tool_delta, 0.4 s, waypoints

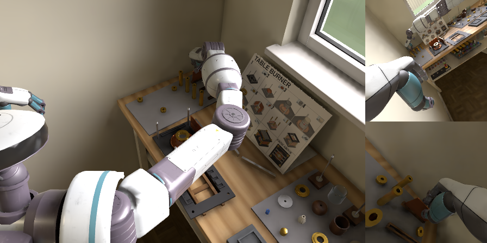R 91 1023 1256, 23 94 27, -58 -8 81, 0, tips 22 46 153, 34 66 154, 9 65 154. L -543 843 754, 0 100 1, -87 0 -48, 58, tips 21 -19 153, 30 -97 154, 6 -97 155. Base. Camera 1100, 0 75 66, 100 0 0

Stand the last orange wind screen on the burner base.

R499500496500500500501t503530487i497487494m498486492 L500500500500500499500t500500500i500500500m500500499 B500500500
